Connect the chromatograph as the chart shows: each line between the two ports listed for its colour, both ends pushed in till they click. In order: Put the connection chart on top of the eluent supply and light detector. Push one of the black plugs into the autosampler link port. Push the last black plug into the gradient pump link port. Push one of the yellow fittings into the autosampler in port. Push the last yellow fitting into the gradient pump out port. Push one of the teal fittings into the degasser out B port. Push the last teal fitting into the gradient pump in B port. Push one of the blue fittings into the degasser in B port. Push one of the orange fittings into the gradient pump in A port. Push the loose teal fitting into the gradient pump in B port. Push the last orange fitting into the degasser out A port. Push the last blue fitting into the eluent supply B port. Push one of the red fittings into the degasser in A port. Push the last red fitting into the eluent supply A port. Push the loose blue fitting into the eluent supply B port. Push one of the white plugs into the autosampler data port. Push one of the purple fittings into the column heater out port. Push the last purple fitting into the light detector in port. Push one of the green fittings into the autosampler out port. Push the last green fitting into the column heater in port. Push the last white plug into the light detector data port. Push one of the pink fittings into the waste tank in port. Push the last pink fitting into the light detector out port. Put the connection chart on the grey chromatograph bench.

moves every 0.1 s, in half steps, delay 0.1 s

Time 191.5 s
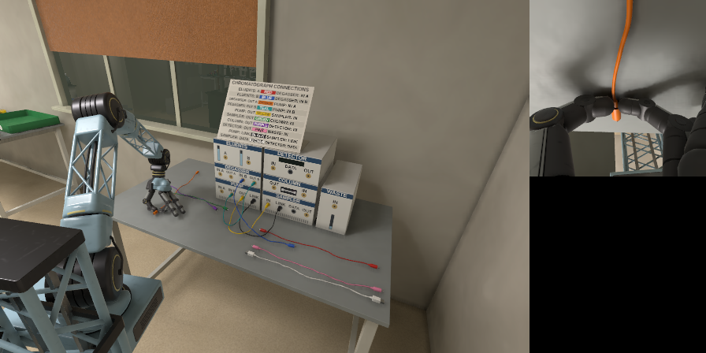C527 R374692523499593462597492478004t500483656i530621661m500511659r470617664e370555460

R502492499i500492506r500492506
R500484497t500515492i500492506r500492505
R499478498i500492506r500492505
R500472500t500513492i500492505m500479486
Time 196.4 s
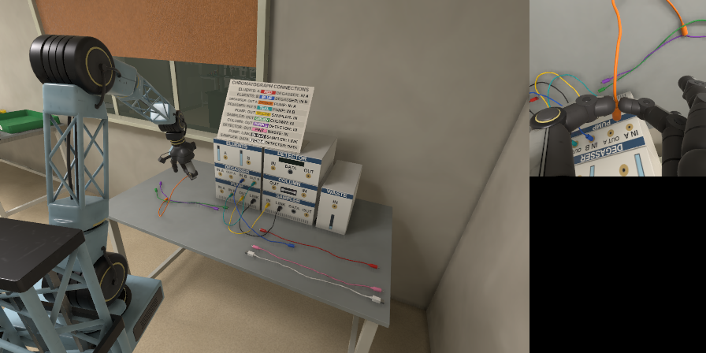C527 R421640519509596525429488570003t500485657i530594676m500511660r470594676e403516405

R538580520500450506500
R541588528498448504500
R544596538500450503500
R548598549500464503500
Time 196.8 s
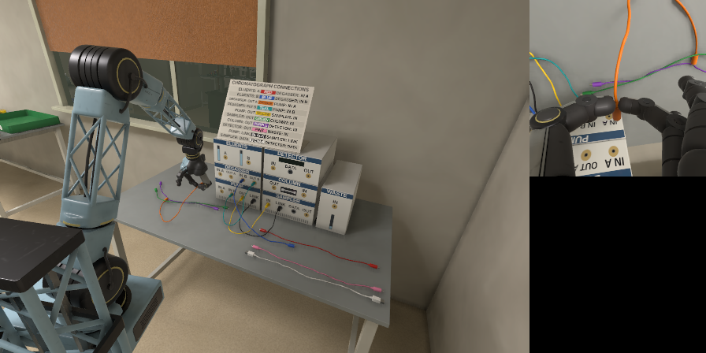C527 R429658524497597524409487539003t500485657i530594676m500511660r470594676e416523419

R549590556501480502500
R546574561
R543558561
R532538552
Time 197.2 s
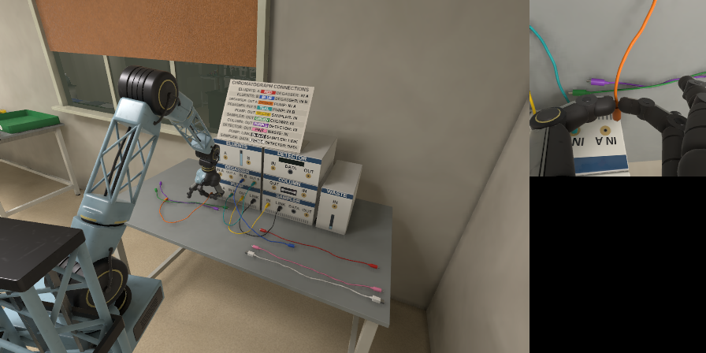C527 R439676536492597523404486526003t500485657i530594676m500510660r470594676e428535436

R524526540
R515512524t500516488m500477486
R506504510t500515489m500480488r500499501
Rt500512492i500498501m500485492r500497501
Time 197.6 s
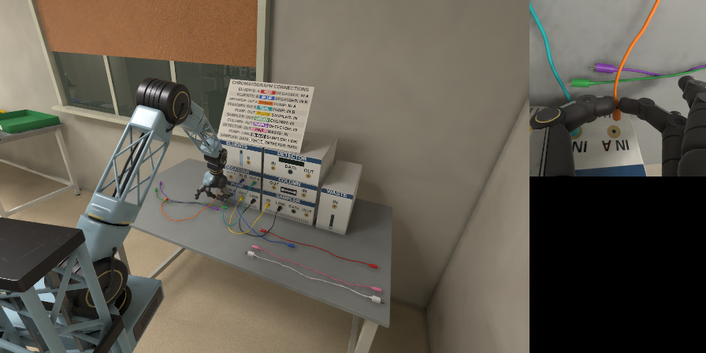C527 R444681543492597523405486527003t500485657i530594676m500510661r470594676e431540440

Rt500508494i500497502m500490496r500496502
Ri500498501r500499501
Ri500501500r500501500
R501498504r500502499
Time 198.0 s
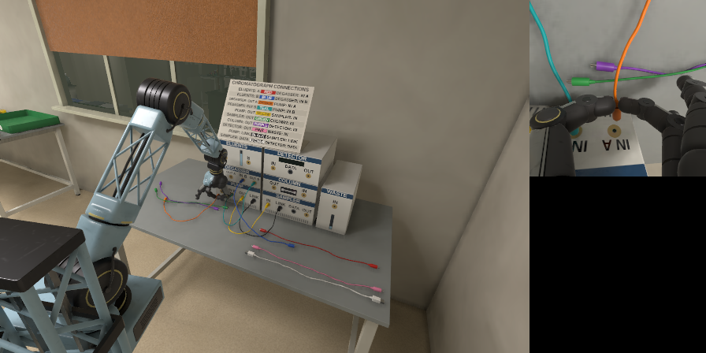C527 R444681543493597524405486527003t500485657i530592677m500511661r470592677e431540440

R509492516498498501500
R514490522
R511494522
R506500516
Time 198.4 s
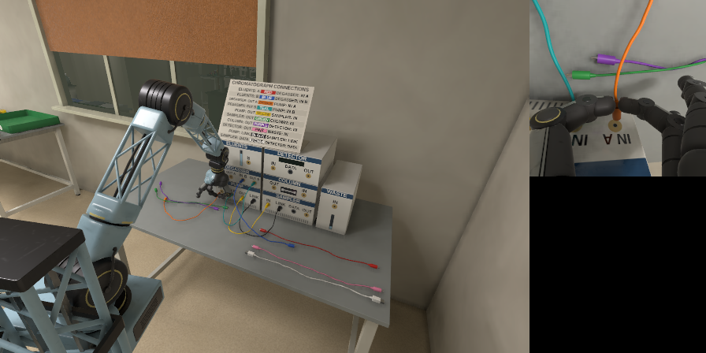C527 R446679547492597523404486526003t500485657i530594677m500511661r470593677e432541442

R503504513
R502504511
R497500508
R492496509t500508496i500501499m500485491r500501500
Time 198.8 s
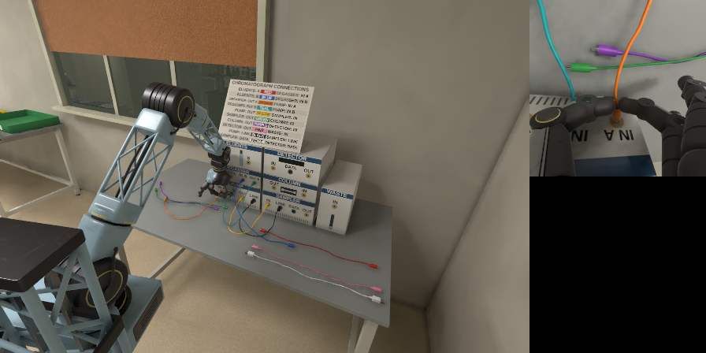C527 R446680549492597523404486526002t500485657i530594677m500510661r470594677e432543444

R489496509t500510495m500483489
R492498509t500512494m500480487
R495498507t500514492m500478485
Rt500516491m500476483
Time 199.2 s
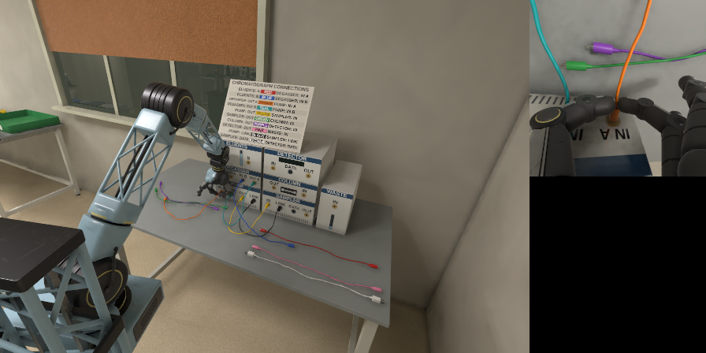C527 R445680550492597523405486526002t500484658i530595676m500509661r470595676e432543444

Rt500517490m500474481
hold
Rt500518490
R498496504
R498494504
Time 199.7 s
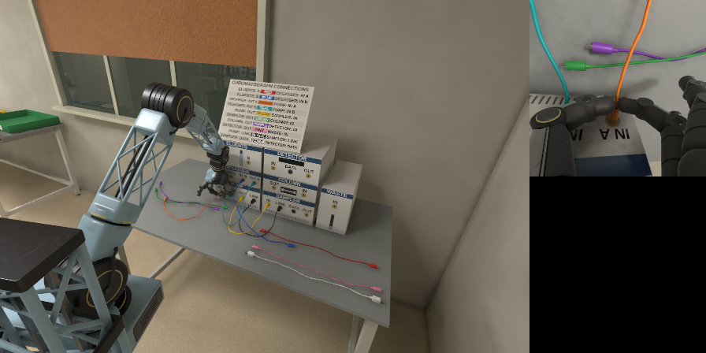C527 R445680550492597523405486527002t500485658i530595676m500509661r470595676e431543444

R499496508
R501496513
R502496514
R502496514
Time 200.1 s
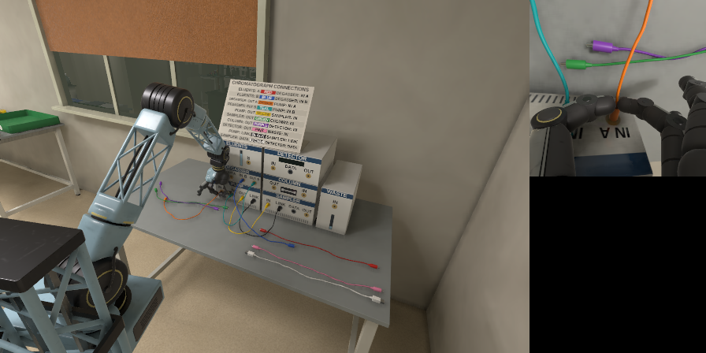C527 R445679551492597523405486527002t500485659i530595676m500510662r470595676e432543445

R501498513
R501496513
hold
hold
